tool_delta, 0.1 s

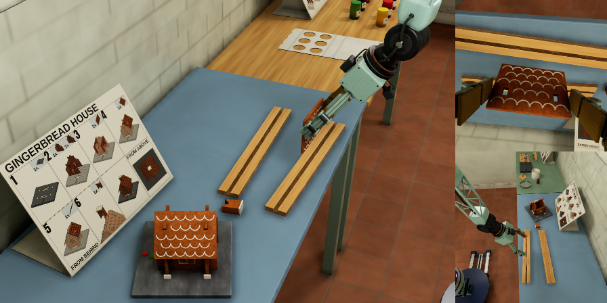R 233 831 1315, -51 81 28, -48 0 -88, 136. Base. Camera 993, -1 58 81, 100 1 0

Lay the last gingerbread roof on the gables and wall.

R499504500500499501498 B500500500
